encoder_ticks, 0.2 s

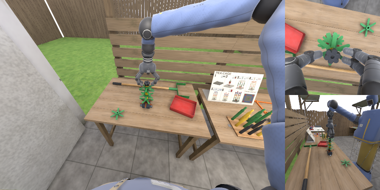R joints 117 22 -110 106 -74 22 84, 721 -22 257, 0 0 -100, 2 100 0, 56, tips 0 -40 164, 15 39 166, -15 39 166. Torso joints 629. Base. Head 1 43. Camera 140 -2 690, 73 2 -69, 2 -100 0
3383,2294,794,3252,1205,2293,3005,56,0,-40,164,15,39,166,-15,39,166,629,0,0,2048,2062,2537

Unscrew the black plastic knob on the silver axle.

3364,2301,820,3249,1180,2284,3276,50,0,-37,163,15,36,166,-15,36,166,628,0,0,2048,2061,2538
